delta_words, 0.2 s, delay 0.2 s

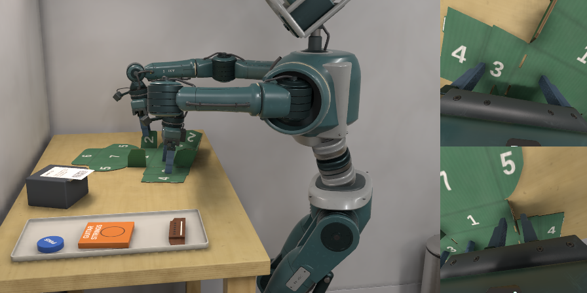R -255 451 1765, 14 99 0, 5 -1 100, 29. L -163 496 1543, -14 99 -2, -17 0 99, 109. Base. Camera 512, 0 27 96, 100 0 0

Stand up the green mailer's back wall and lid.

R left 2 down 17 near 8 tipaway 0 close 10 L right 1 down 19 near 1 tipnear 1 tipright 1 open 1 B500500500
